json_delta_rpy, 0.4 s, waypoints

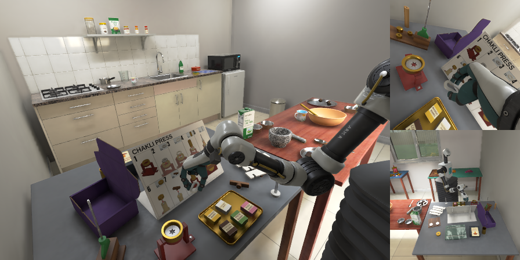R 532 -308 152, 5 5 -100, 89 -46 2, 21, tips 16 27 125, 23 63 125, 6 63 125, -10 41 65, -22 39 59. Base. Camera 597 200 594, -14 -90 -41, -98 17 -5

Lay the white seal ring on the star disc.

{"arm": {"position": {"x": 65.9, "y": 81.6, "z": 3.0}, "rotation": {"roll": -2.3, "pitch": 1.8, "yaw": 20.1}, "grip": 0.21, "thumb": {"thumb_x": -0.1, "thumb_y": 0.8, "thumb_z": -0.6}, "index": {"index_x": 0.0, "index_y": 0.2, "index_z": -0.4}, "middle": {"middle_x": 0.0, "middle_y": 0.2, "middle_z": 0.3}, "ring": {"ring_x": 0.0, "ring_y": 0.2, "ring_z": 0.0}, "little": {"little_x": 0.2, "little_y": -0.4, "little_z": 0.7}}, "base": {"forward": 0.2, "left": -0.2, "turn_left": 0.0}}
